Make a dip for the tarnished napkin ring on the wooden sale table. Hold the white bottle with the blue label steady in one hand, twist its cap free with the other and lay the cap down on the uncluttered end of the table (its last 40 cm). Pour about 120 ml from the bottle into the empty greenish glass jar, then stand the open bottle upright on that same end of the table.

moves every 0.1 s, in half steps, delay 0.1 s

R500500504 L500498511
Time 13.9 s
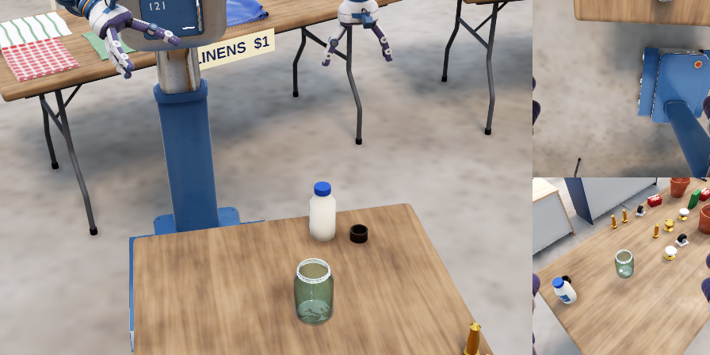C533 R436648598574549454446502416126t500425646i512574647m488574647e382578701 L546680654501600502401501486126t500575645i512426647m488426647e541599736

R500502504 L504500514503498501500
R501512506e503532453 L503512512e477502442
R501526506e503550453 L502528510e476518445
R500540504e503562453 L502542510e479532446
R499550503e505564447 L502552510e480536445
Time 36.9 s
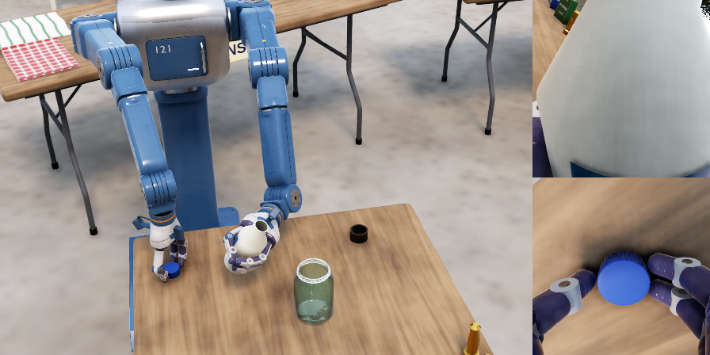C533 R432780586500600500536500593049t500466645i512532646m488532646e406674652 L475750554457506410420451535000t500511641i512498642m488498643e493683663

R496500517t500497500i500508500
R496488515t500502500
R493474514501500497500i500499501m500499501
R482450514501502493500t500509499i500490500m500491500
R469438518505506487500t500516497i500484498m500485498
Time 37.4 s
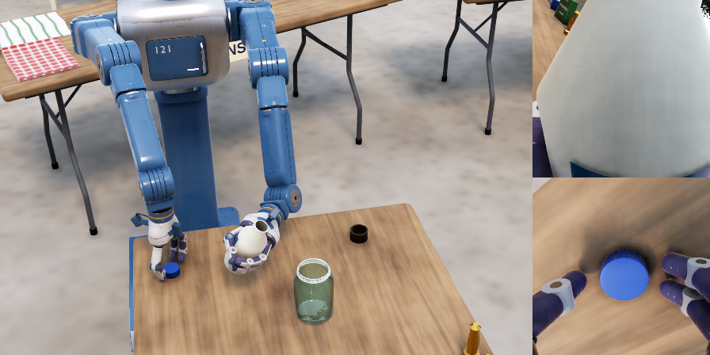C533 R430775586502600500536499593053t500466645i512536647m488536647e405668653 L475751554457506410420451535000t500511641i512498642m488498643e493683663

R461440520510510478500t500502500i500498500m500498500
R455448517514514472500t500494501
R452454515515516469500
R452458515514516468500 L498496505503500501500m500510495
R451460517514516468500t500498500
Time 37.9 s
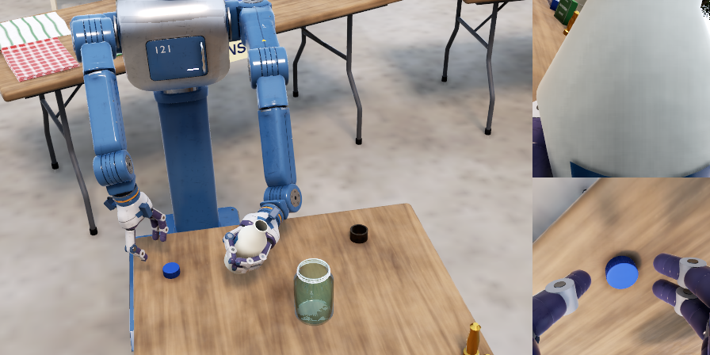C533 R419762589526596509545479587050t500466645i512533647m488533647e390655652 L475751554457506410420450535000t500511641i512498642m488498642e493683663

R446460517514516468500 L497494508500500500500
R442460517515516469500 Lm500508497
R437458517515516469500
R435460520514516472500
R436458519511514475500
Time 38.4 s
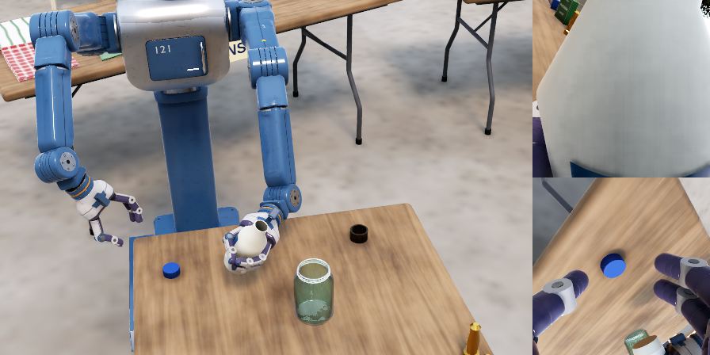C533 R405752593554583515548456575052t500465645i512534647m488534647e368650652 L475751554457506410420450534000t500511641i512498642m488499642e492683663

R451468517508508483500
R466478513505504491500
R484490509503502497500
R493494505
hold
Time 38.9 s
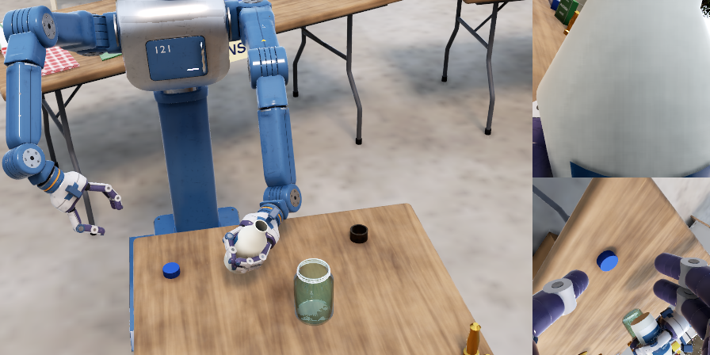C533 R397747595561577516547448571052t500465645i512534647m488534647e358649653 L475750554457506410420450534000t500511641i512498642m488499642e492683663

hold
hold
hold
L502492505502500505500
L510488502505500511500
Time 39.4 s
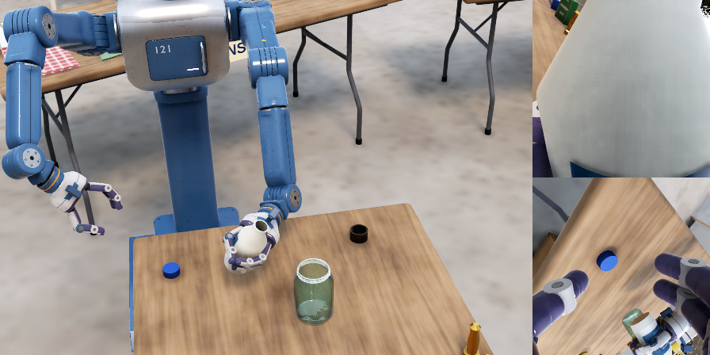C533 R397747594561577516547448571052t500465645i512534647m488534647e358649653 L475750554457506410421449534000t500511641i512498642m488499642e493683663

L521480497506498519500
L532474493508498527500
L539468489510496533500
L543466488512496536500
L539466489512496536500
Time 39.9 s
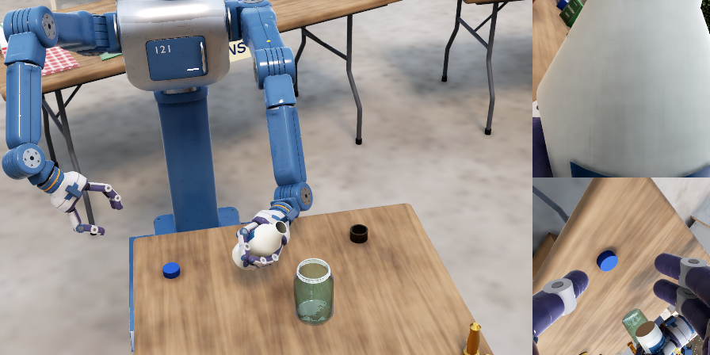C533 R397747594561577516547448571052t500465645i512534647m488534647e359649653 L484744550459502409435429528000t500511641i512498642m488499642e497684663

R498498505 L537474495516498537500
L522484501517500534500
L510492507513500529500
L500500509510500522500i500510496m500507498
L494502511506500515500
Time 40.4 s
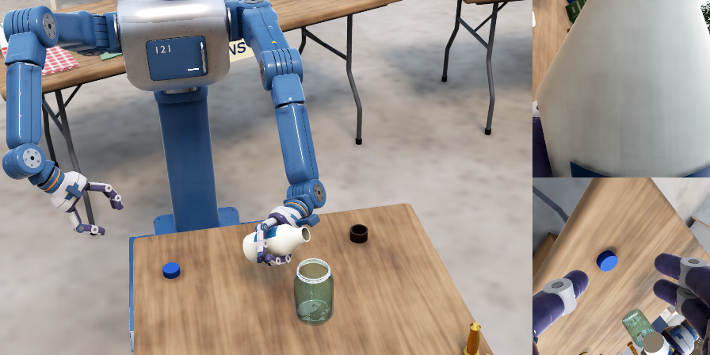C533 R397747595561577516547448571052t500465645i512534647m488534647e359649653 L490742547459501409458411518000t500511641i512498642m488499642e500686664

L493502514505500507500
hold
L497498512
hold
hold
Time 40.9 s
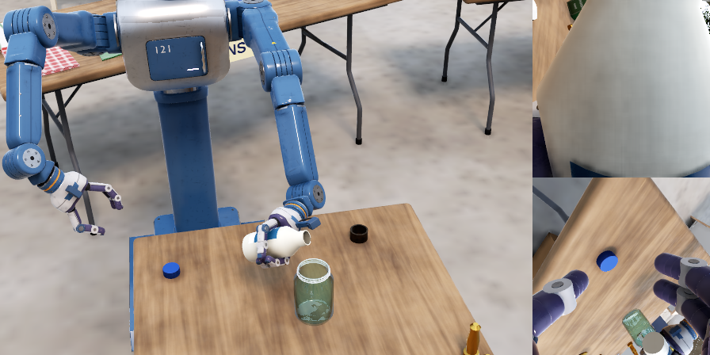C533 R397747595561577516547448571052t500465645i512534647m488534647e359649653 L490742547460501408461410517000t500511641i512498642m488498642e500686664

L495500513504500505500
L495500513504500509500
L493502514507500516500m500509497
L493502514510500524500
L493500514511500526500
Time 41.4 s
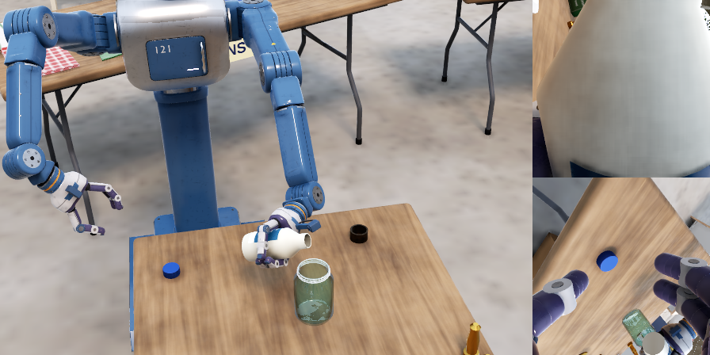C533 R397747595561577516547448571052t500465645i512534647m488534647e359649653 L489743547460500408471405513000t500511641i512498642m488498643e500687664

L494498511510500524500i500512494m500512494
L494496511511498519500
L495494513509498516500
L497492512507500512500
L497494512507502510500
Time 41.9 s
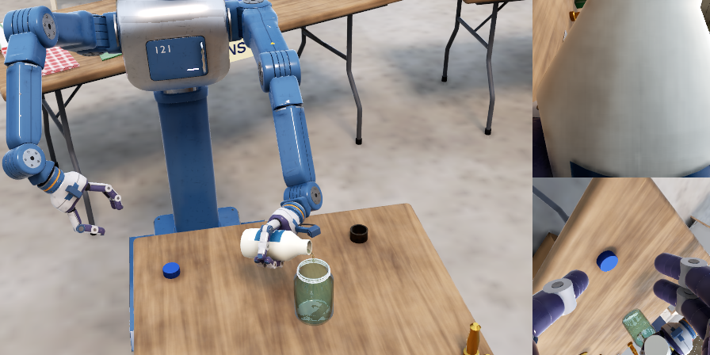C533 R397747595561577516547448571052t500465645i512534647m488534647e359649653 L489743547461500408488401505000t500511641i512500641m488500641e499686664

L498492510505500511500
L498492510505500511500
L496492511505500511500
L497492512507500510500
L497492512507502510500
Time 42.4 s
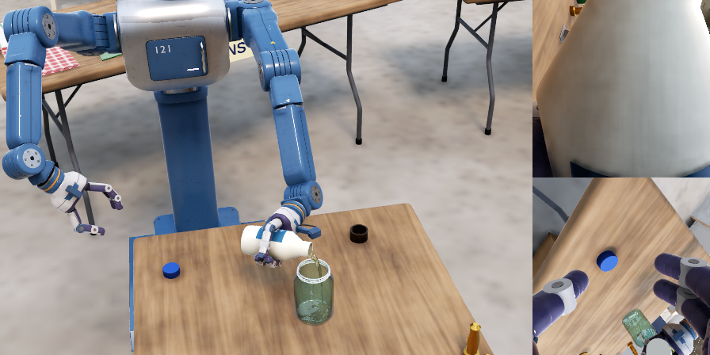C533 R397747595561577516547448571052t500465645i512534647m488534647e359649653 L489742547462500408498400501000t500511641i512500641m488500641e499685664

L499492512505502507500
hold
L496496511501500502500
L496498511
hold
